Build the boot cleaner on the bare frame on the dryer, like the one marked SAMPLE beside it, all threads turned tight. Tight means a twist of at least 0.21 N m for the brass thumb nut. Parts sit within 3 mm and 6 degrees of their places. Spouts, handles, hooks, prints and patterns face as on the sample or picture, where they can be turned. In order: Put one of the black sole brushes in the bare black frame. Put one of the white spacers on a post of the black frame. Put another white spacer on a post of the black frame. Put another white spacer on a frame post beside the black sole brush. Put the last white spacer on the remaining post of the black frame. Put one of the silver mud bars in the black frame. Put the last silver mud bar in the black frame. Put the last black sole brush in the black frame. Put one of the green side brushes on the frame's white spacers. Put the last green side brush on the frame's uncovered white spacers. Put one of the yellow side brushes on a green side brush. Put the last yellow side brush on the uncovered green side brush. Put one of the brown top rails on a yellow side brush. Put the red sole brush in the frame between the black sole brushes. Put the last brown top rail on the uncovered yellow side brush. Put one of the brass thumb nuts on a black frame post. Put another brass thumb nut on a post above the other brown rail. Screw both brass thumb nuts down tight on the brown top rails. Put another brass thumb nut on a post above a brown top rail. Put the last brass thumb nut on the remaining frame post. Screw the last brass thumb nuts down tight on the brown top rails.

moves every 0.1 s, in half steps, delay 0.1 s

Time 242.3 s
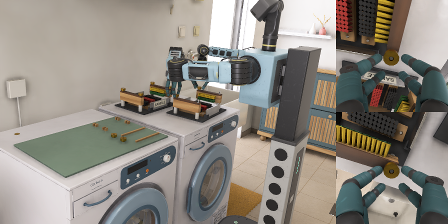C518 R553620737500600499403500526028t519478631i519522631m481520630r481480631e630570731 L511620681500600500460500408029t518521631i519477631m481481631r481520631e513572605

R496498478t500504500i500496501 L518500491t500497500i500505500
R496498472t500503499i500496499m500496499r500504499 L523498487t500499500
R496498472t500506497i500492497m500492497r500509497 L523498487t500497499i500504499m500504499r500496499
R496498478t500506498i500490497m500490497r500510497 L520498490t500495499i500506498m500508498r500492498
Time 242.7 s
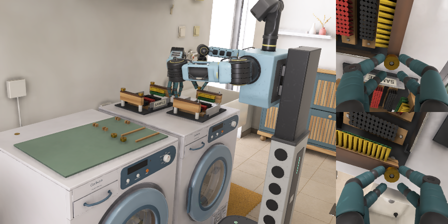C518 R553620733500600500403500526016t519484629i519516630m481514629r481486629e629570731 L515620680500600500460500408021t518518631i519482631m481483631r481516630e512573603

R498500486500498500500t500505499 L512498492t500494498i500507497m500509497r500491497
Rt500504500i500494499m500494499r500506499 L507498496500498500500t500497501i500503501m500503501r500497501
Rt500501502i500501502m500504503r500496503 Lt500498501m500501502r500499502
Ri500504503m500507503r500493503 Lt500498501i500501502m500501502r500500502
